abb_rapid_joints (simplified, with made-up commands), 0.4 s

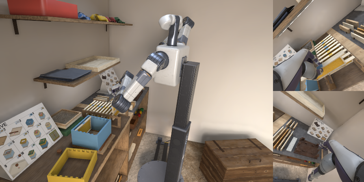R joints 1 140 -38 123 -28 7 155, 412 -471 462, 0 0 -100, 100 0 0, 96, tips 15 -12 123, 21 106 124, 4 106 125, -13 107 122, -28 104 102. L joints 23 38 -52 131 7 -101 73, 429 156 271, -1 0 -100, -96 -27 1, 3, tips 15 -34 124, 16 -58 126, 7 -45 64, -10 -42 58, -22 -41 52. Torso joints 927. Base. Camera -354 1207 835, 46 -81 -36, -86 -51 5
T_ROB_R: MoveAbsJ [1.4,140.1,-37.8,122.5,-27.6,6.9,154.8], v10, fine, tool0;
T_ROB_R: g_MoveTo 96.0;
T_ROB_R: Set_thumb [15.0,-12.0,123.1];
T_ROB_R: Set_index [21.1,105.6,124.2];
T_ROB_R: Set_middle [4.0,106.3,125.3];
T_ROB_R: Set_ring [-12.5,106.7,121.6];
T_ROB_R: Set_little [-28.1,104.4,102.2];
T_ROB_L: MoveAbsJ [23.4,37.7,-51.8,130.6,7.1,-100.9,72.6], v10, fine, tool0;
T_ROB_L: g_MoveTo 2.6;
T_ROB_L: Set_thumb [15.1,-34.0,124.1];
T_ROB_L: Set_index [15.6,-58.5,126.0];
T_ROB_L: Set_middle [6.5,-44.9,64.1];
T_ROB_L: Set_ring [-10.5,-42.0,57.9];
T_ROB_L: Set_little [-21.8,-41.5,52.2];
Set_torso [927.0];
Set_base [0.0,0.0,0.0];

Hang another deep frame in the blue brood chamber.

T_ROB_R: MoveAbsJ [1.3,140.0,-37.8,122.5,-27.6,6.7,154.8], v10, fine, tool0;
T_ROB_L: MoveAbsJ [19.0,55.5,-40.9,131.8,19.6,-87.3,70.2], v300, fine, tool0;
T_ROB_L: g_MoveTo 0.4;
T_ROB_L: Set_thumb [15.8,-42.1,121.7];
T_ROB_L: Set_index [17.5,-50.5,123.3];
T_ROB_L: Set_middle [6.5,-44.8,63.9];
T_ROB_L: Set_ring [-10.6,-42.1,57.8];
T_ROB_L: Set_little [-21.2,-40.6,52.7];
Set_torso [927.9];
